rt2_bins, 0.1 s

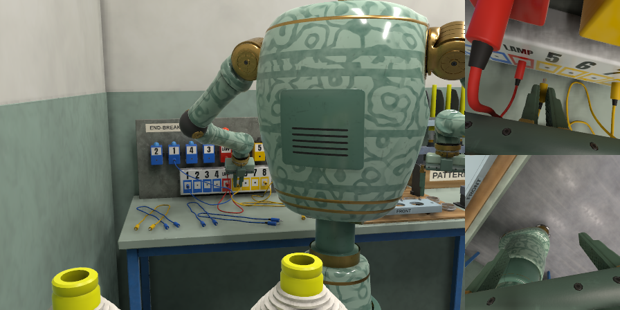R 363 -242 133, 0 0 -100, 0 -100 0, 110. L 468 505 70, 41 29 -87, 57 -82 -1, 11. Base. Camera -1039 -239 470, 88 45 -17, 45 -89 -1

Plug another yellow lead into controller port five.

0 128 128 128 128 128 128 0 132 130 128 129 127 128 255 128 128 128
